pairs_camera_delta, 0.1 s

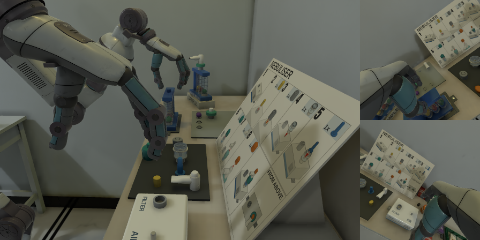R -105 29 356, 2 93 37, 100 2 -8, 119, tips 21 -14 152, 30 130 154, 6 130 155. L -36 -132 915, 5 92 38, -99 0 13, 49, tips 22 -24 153, 29 -93 154, 5 -93 155. Base. Camera 1187, -2 -93 -38

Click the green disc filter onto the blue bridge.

R: position x=+0 y=+1 z=+1 | L: position x=+42 y=-15 z=+11 rotation rx=+0.2 ry=+7.7 rz=+4.0 grip=+1 thumb thumb_x=+0 thumb_y=+0 thumb_z=+0 index index_x=+0 index_y=+0 index_z=+0 middle middle_x=+0 middle_y=+0 middle_z=+0 | base forward=+0 left=+0 turn_left=+0.0
